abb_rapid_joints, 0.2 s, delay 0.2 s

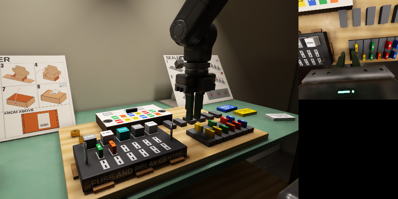R joints -17 32 110 1 38 18, 430 50 97, 0 1 -100, -3 -100 -1, 20. Torso joints 466. Camera 71 415 270, 83 -50 -25, -51 -86 0
MoveAbsJ [-17.4,32.2,110.0,0.9,37.9,18.2], vmax, fine, tool0;
g_MoveTo 19.7;
Set_torso [465.8];

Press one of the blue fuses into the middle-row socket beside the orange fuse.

MoveAbsJ [-1.8,32.5,109.9,0.2,37.8,3.2], vmax, fine, tool0;
